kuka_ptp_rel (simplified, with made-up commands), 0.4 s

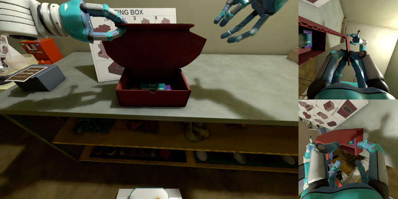R joints 82 72 -87 92 -39 48 -21, 515 -224 222, 11 70 -71, -78 -38 -50, 60, tips 0 -37 123, 36 0 123, 0 36 123, -36 0 123. L joints 55 59 -68 105 1 19 -58, 485 73 232, 26 -96 -9, 79 16 59, 0, tips 0 7 122, 8 0 123, 0 -6 123, -9 0 123. Torso joints 472. Base. Head 0 43. Camera 160 0 270, 73 0 -68, 0 -100 0

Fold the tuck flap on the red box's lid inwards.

R: GRIP(59.7)
L: PTP_REL {A1 2.58, A2 0.92, A3 -2.09, A4 0.17, A5 3.22, A6 0.35, A7 6.45}
L: SET_thumb({thumb_x 0.0, thumb_y 17.8, thumb_z 12.8})
L: SET_index({index_x 27.0, index_y -1.0, index_z 24.4})
L: SET_middle({middle_x 1.0, middle_y -26.8, middle_z 24.4})
L: SET_ring({ring_x -28.0, ring_y -1.0, ring_z 25.0})
